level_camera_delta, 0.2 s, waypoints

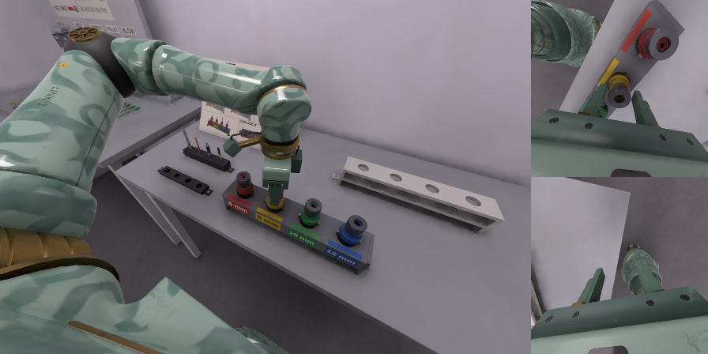R 459 258 -78, 0 100 0, -9 0 -100, 55. L 24 318 264, 0 100 0, 11 0 99, 47. Base. Head 28 46. Camera 1311, 0 72 70, 100 0 0

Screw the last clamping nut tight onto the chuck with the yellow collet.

R500500500 L500500500500446500500 B500500500 E499500
